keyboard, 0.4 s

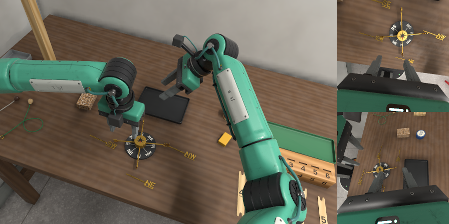R 30 573 540, -64 77 4, 7 0 100, 50. L -84 626 418, -1 100 0, 95 0 -32, 58. Camera 782, 6 78 62, 100 -7 0

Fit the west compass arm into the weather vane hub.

esc
